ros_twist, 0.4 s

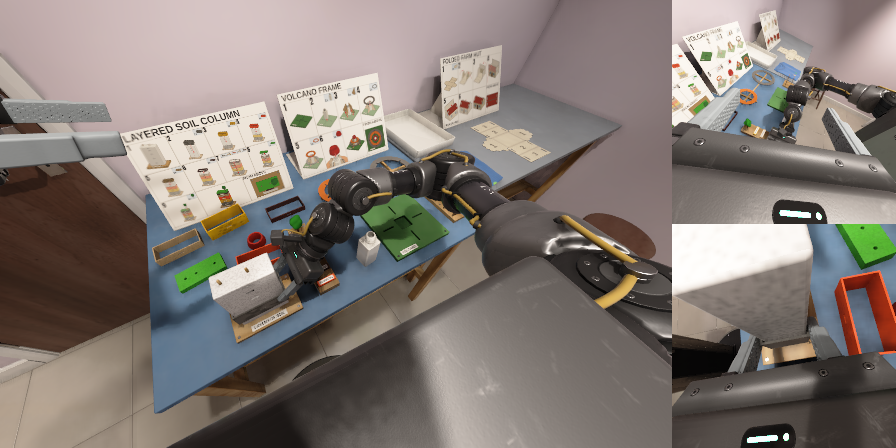R 374 4 81, -5 70 -71, 100 8 0, 58. L 425 100 475, 26 -92 -30, -95 -30 11, 110. Base. Head -25 52. Camera 119 -31 596, 56 -26 -79, -42 -91 0

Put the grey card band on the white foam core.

right_twist: {linear: {x: -0.001, y: -0.001, z: -0.056}, angular: {x: 0.00, y: 0.00, z: 0.00}}
right_gripper: {position: 0.055}
left_twist: {linear: {x: 0.000, y: 0.000, z: 0.000}, angular: {x: 0.00, y: 0.00, z: 0.00}}
left_gripper: {position: 0.110}
cmd_vel: {linear: {x: 0.000, y: 0.000}, angular: {z: 0.000}}
head: {pan: 0.00, tilt: 0.00}
